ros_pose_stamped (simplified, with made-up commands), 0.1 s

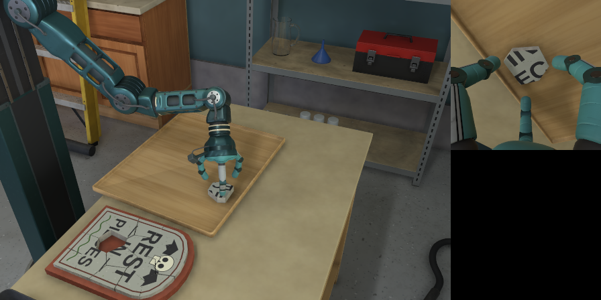R 600 60 64, 0 0 -100, -52 86 0, 82, tips 0 -49 152, 43 25 152, -43 25 152. Base. Camera 1062 -829 899, -36 72 -59, 90 44 -2
pose: {position: {x: 0.6004, y: 0.0601, z: 0.0642}, orientation: {x: 0.269, y: -0.963, z: -0.001, w: 0.001}}
gripper: {position: 0.0823}
thumb: {thumb_x: 0.0000, thumb_y: -0.0489, thumb_z: 0.1522}
index: {index_x: 0.0435, index_y: 0.0251, index_z: 0.1522}
middle: {middle_x: -0.0426, middle_y: 0.0246, middle_z: 0.1521}
base: {forward: 0.0000, left: 0.0000, turn_left: 0.000}

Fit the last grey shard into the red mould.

pose: {position: {x: 0.6002, y: 0.0600, z: 0.0606}, orientation: {x: 0.269, y: -0.963, z: -0.001, w: 0.001}}
gripper: {position: 0.0829}
index: {index_x: 0.0437, index_y: 0.0251, index_z: 0.1523}
middle: {middle_x: -0.0425, middle_y: 0.0245, middle_z: 0.1521}
